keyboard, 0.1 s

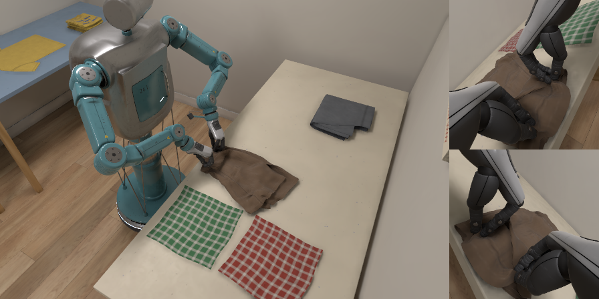R -78 1046 959, 7 100 5, 99 -6 -15, 0, tips 16 45 122, 22 57 126, 5 46 121. L -38 1047 1058, -7 100 -5, -62 0 79, 0, tips 15 -39 125, 21 -52 126, 5 -54 125. Base. Camera 1852, 0 71 71, 100 0 0

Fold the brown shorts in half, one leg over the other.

-
